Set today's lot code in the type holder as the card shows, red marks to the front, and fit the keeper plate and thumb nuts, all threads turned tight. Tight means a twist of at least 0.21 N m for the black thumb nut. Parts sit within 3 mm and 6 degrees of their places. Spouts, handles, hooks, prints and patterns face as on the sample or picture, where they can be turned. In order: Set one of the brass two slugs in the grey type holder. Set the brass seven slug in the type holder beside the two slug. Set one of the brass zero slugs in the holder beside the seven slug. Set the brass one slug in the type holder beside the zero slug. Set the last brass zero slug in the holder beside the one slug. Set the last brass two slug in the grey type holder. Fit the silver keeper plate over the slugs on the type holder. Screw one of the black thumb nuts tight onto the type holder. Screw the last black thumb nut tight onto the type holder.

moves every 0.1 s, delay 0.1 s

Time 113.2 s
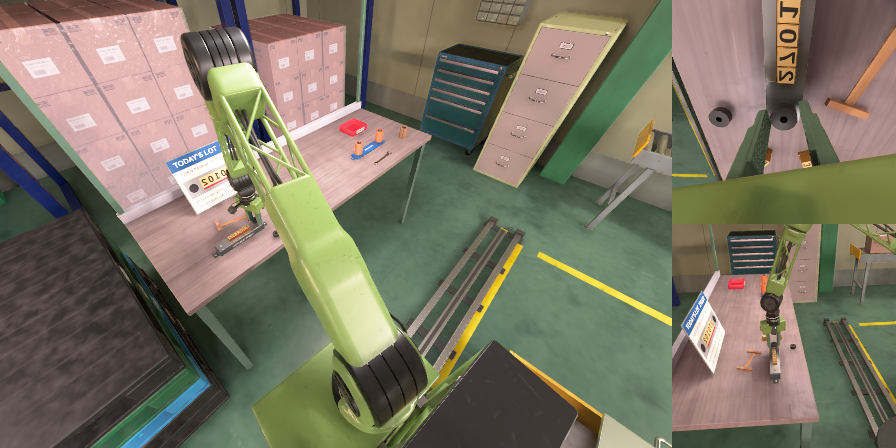C547 R411711452500600500407500537037e438543411

R500500500500459500500
R500500500500460500500
R500500500500460500500
R500500500500459500500
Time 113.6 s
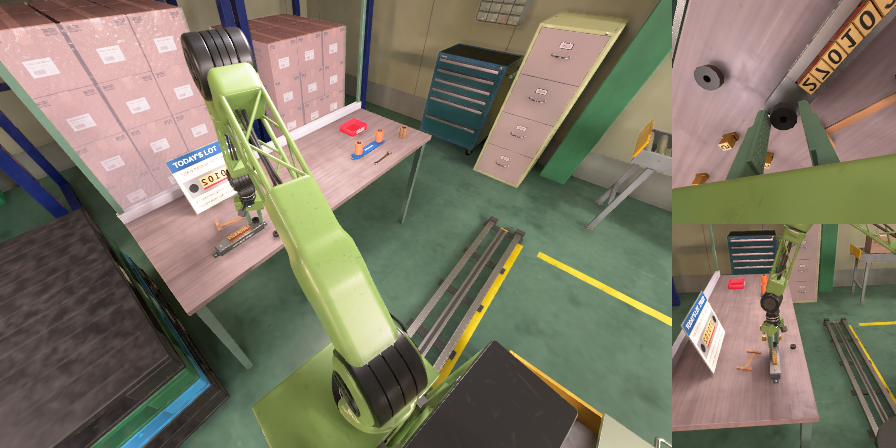C547 R411711452500600500404500471037e438543411

R500500500500459500500
R500500500500459500500
R500500500500460500500
R500500500500460500500
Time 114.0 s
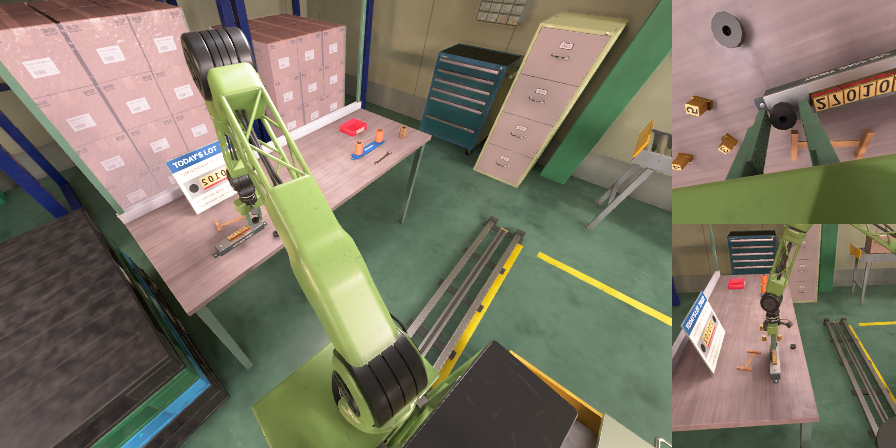C547 R411711452500600500438500421037e438543411

R500500500500459500500
R500500500500459500500
R500500500500459500500
R500500500500459500500
